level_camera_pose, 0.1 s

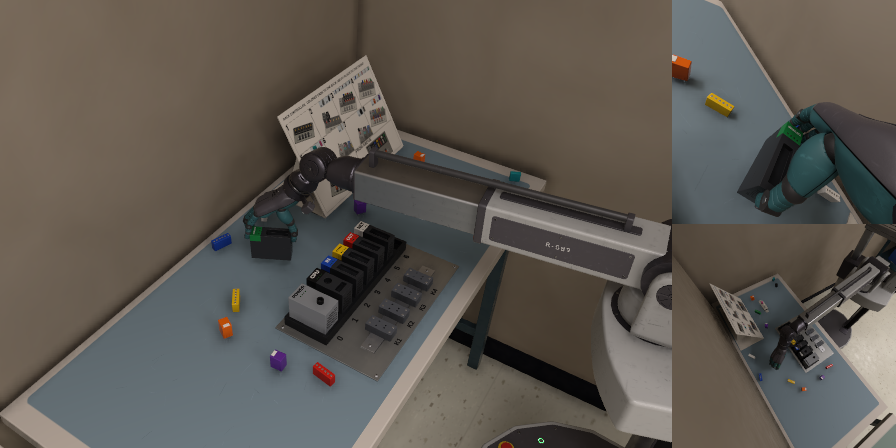R -137 1034 1164, 0 100 0, -100 0 7, 91, tips 15 -4 123, 21 104 118, 3 101 123, -13 100 119, -28 98 100. Base. Camera 1142, 1 65 76, 100 -1 0
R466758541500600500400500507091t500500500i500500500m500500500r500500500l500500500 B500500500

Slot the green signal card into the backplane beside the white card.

R466757541500600500400500507077t501543496i499481504m501483501
